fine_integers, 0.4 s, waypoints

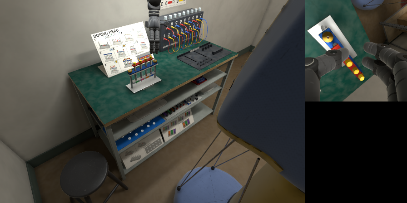R 698 -124 1037, -29 33 -90, -66 61 44, 24, tips 0 -24 176, 15 22 178, -15 22 178. Base. Camera 74 542 1474, 50 -53 -68, -73 -69 -1
69800,-12401,103729,11683,-26883,-6398,2395,0,-2410,17649,1517,2244,17817,-1517,2227,17817,0,0,0

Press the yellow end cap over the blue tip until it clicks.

69542,-12212,103370,15172,-26648,-3538,2392,0,-2366,17658,1517,2235,17864,-1517,2234,17846,1,0,2
